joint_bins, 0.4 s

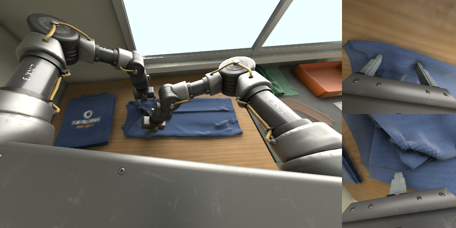R joints 80 -8 -110 99 -46 -14 -2, 336 157 19, -9 43 -90, 21 -88 -44, 0. L joints 94 22 -125 95 -56 1 -4, 521 199 18, 0 0 -100, 23 -97 0, 90. Torso joints 738. Base. Head 6 60. Camera 115 6 616, 50 5 -87, 10 -99 0

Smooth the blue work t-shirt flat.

128 128 128 128 128 128 128 1 128 127 127 116 128 135 119 208 128 128 128 128 128 128
